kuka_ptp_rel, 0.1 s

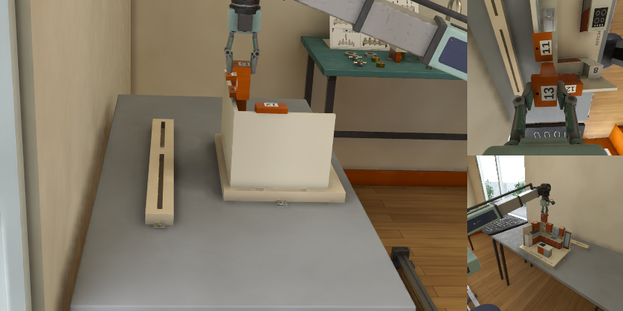R joints 10 108 143 143 0 -108 81, 748 -129 271, 1 -1 -100, -100 3 -1, 40. Torso joints 662. Camera 896 1551 717, -8 -93 -37, -100 6 5

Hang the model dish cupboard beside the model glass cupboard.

PTP_REL {A1 -0.01, A2 -0.83, A3 -1.9, A4 -1.9, A5 0.00, A6 0.86, A7 0.00}
GRIP(30.3)
